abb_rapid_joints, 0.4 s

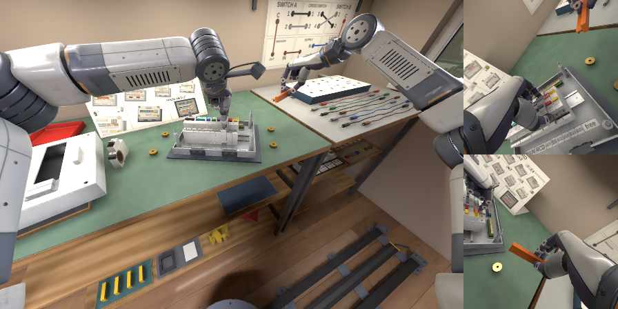R joints 103 44 -77 69 105 -64 -17, 693 -224 142, 18 16 -97, 71 66 24, 6, tips 15 37 124, 24 57 126, 6 59 125, -10 43 56, -22 42 51. L joints 116 20 -97 91 81 -76 67, 595 2 85, 0 0 -100, -99 11 -1, 25, tips 15 -19 124, 15 -73 125, 6 -45 63, -10 -42 56, -22 -41 51. Torso joints 467. Base. Head -2 41. Camera 134 -3 336, 75 -3 -66, -4 -100 0
T_ROB_R: MoveAbsJ [102.6,43.9,-77.0,68.8,105.2,-64.3,-17.2], vmax, fine, tool0;
T_ROB_R: g_MoveTo 5.9;
T_ROB_R: Set_thumb [14.8,36.9,123.8];
T_ROB_R: Set_index [24.1,57.0,125.9];
T_ROB_R: Set_middle [6.0,58.5,124.8];
T_ROB_R: Set_ring [-9.8,42.8,55.7];
T_ROB_R: Set_little [-22.0,41.9,50.6];
T_ROB_L: MoveAbsJ [116.1,20.1,-96.7,90.7,80.6,-75.9,66.9], vmax, fine, tool0;
T_ROB_L: g_MoveTo 25.1;
T_ROB_L: Set_thumb [14.9,-18.8,124.3];
T_ROB_L: Set_index [14.9,-73.0,125.3];
T_ROB_L: Set_middle [6.2,-44.8,62.8];
T_ROB_L: Set_ring [-9.9,-42.0,56.2];
T_ROB_L: Set_little [-21.7,-41.5,51.0];
Set_torso [466.7];
Set_base [0.0,0.0,0.0];
Set_head [-2.1,41.2];

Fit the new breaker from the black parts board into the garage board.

T_ROB_R: MoveAbsJ [102.6,43.8,-77.0,68.7,105.2,-64.3,-17.3], vmax, fine, tool0;
T_ROB_R: g_MoveTo 0.0;
T_ROB_R: Set_thumb [17.4,54.0,117.1];
T_ROB_R: Set_index [22.5,47.1,122.3];
T_ROB_R: Set_middle [5.9,51.5,121.3];
T_ROB_R: Set_ring [-9.9,43.1,55.7];
T_ROB_R: Set_little [-21.3,41.1,51.2];
T_ROB_L: MoveAbsJ [115.3,20.2,-97.1,91.3,79.7,-75.3,67.6], vmax, fine, tool0;
T_ROB_L: g_MoveTo 10.0;
T_ROB_L: Set_thumb [16.2,-37.5,120.5];
T_ROB_L: Set_index [17.1,-55.2,121.4];
T_ROB_L: Set_middle [6.2,-44.9,62.8];
T_ROB_L: Set_ring [-10.0,-42.2,56.0];
T_ROB_L: Set_little [-21.3,-41.5,50.8];
